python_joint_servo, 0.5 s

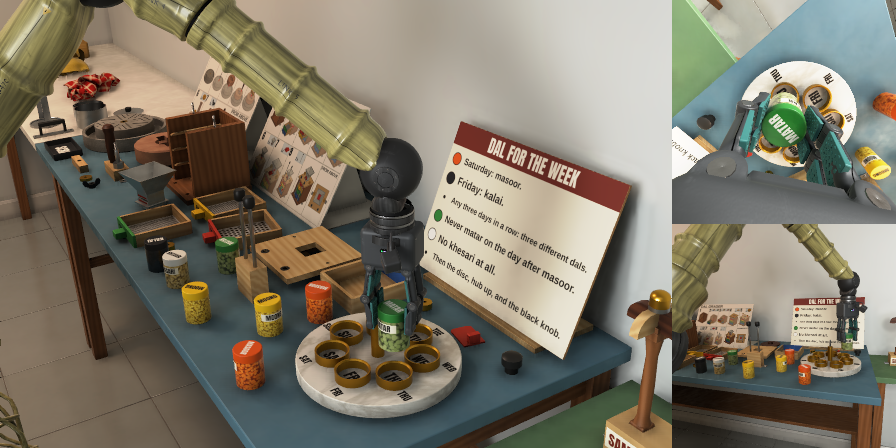R joints 142 8 -32 94 18 -50 -82, 707 -571 144, 0 0 -100, -64 77 0, 46. Torso joints 523. Base. Camera 176 -1436 757, 41 81 -41, 88 -47 -4
arm.servo_j([2.478, 0.143, -0.565, 1.648, 0.307, -0.874, -1.428])
arm.gripper.move(0.046)
torso.move(0.523)
base.move(0.000, 0.000, 0.000)

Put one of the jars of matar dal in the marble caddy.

arm.servo_j([2.425, 0.176, -0.536, 1.672, 0.315, -0.785, -1.436])
arm.gripper.move(0.041)
